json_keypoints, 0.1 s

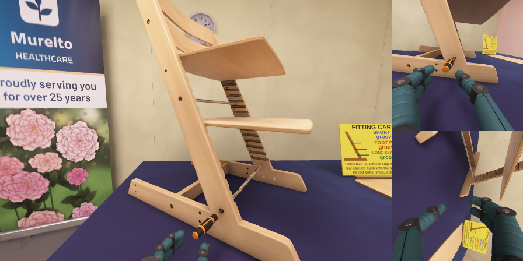R 485 -388 222, 83 25 -49, 47 15 87, 46, tips 0 -32 145, 12 31 147, -12 32 146. L 478 28 91, 90 -44 0, -44 -90 5, 41, tips 0 4 152, 12 -51 147, -12 -58 148. Base. Head 5 7. Camera 200 9 362, 99 9 -13, 9 -100 0
{"right": {"points": [385.3, -418.7, 280.9, 469.5, -393.5, 192.7, 500.7, -383.4, 250.3], "thumb": [0.0, -31.9, 145.4], "index": [11.5, 31.3, 146.7], "middle": [-11.5, 31.6, 146.3]}, "left": {"points": [370.0, 80.2, 91.6, 464.5, 0.2, 92.5, 491.2, 54.9, 89.6], "thumb": [0.0, 3.9, 151.7], "index": [11.5, -50.9, 147.1], "middle": [-11.5, -57.5, 148.4]}, "base": [0.0, 0.0, 0.000], "head": [0.094, 0.127]}

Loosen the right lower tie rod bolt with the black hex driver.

{"right": {"points": [385.3, -418.7, 280.8, 469.5, -393.4, 192.7, 500.6, -383.3, 250.2], "thumb": [0.0, -31.6, 145.5], "index": [11.5, 31.1, 146.7], "middle": [-11.5, 31.3, 146.2]}, "left": {"points": [371.0, 80.4, 84.0, 466.7, 2.6, 78.1, 491.0, 52.7, 92.2], "thumb": [0.0, 4.4, 151.4], "index": [11.5, -50.9, 147.8], "middle": [-11.5, -49.5, 147.4]}, "base": [0.1, -0.1, 0.000], "head": [0.092, 0.127]}
